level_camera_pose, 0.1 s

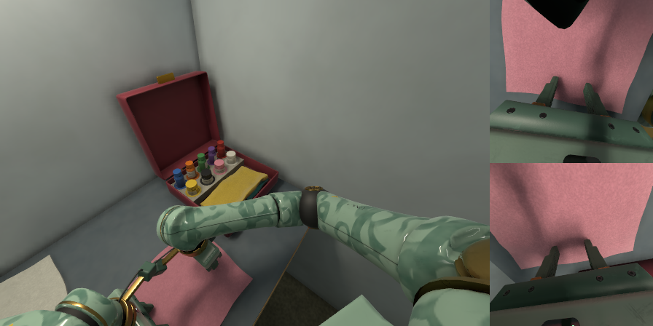R -106 542 215, 8 99 11, -80 0 60, 49. L -202 541 82, 14 97 18, 80 0 -61, 49. Camera 565, 0 66 75, 100 0 0
R474636304508599511420500560049 L450635270514597518580500439049

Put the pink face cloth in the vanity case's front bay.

R474637304 L450637270514597518580500439049
